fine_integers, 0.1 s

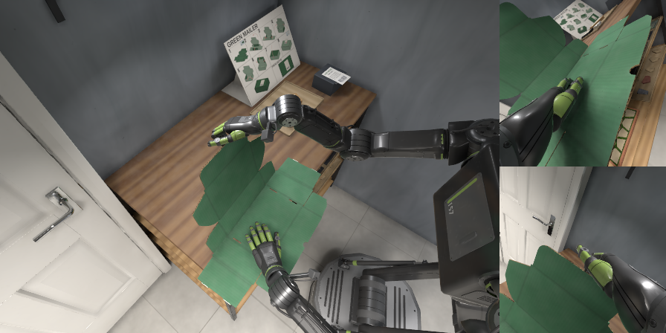R 694 -74 1121, 24 24 -94, 97 -9 23, 0, tips 65 96 80, 23 67 98, 5 70 104, -13 65 98, -30 58 85. L 516 95 822, 15 -20 -97, -52 82 -25, 31, tips 56 -104 74, 26 -143 95, 6 -155 100, -17 -146 97, -40 -123 85. Base. Camera 487 401 1770, 17 -55 -82, -96 -29 0
69364,-7410,112071,-22508,-21111,-5410,0,6453,9579,7984,2255,6730,9783,467,6963,10358,-1277,6463,9849,-3033,5783,8453,51624,9494,82171,-8457,29079,-3566,3056,5568,-10372,7406,2599,-14334,9450,572,-15522,9977,-1740,-14558,9664,-3984,-12250,8496,0,0,0

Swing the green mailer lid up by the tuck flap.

65216,-6215,113050,-22295,-20991,-5103,27,6439,9557,7994,2256,6716,9699,468,6956,10347,-1278,6458,9854,-3063,5856,8438,51400,9915,80947,-8771,29418,-2698,1542,5570,-10374,7398,2664,-14231,9641,-28,-13522,11777,-1806,-14351,9901,-3988,-12250,8493,1,0,0
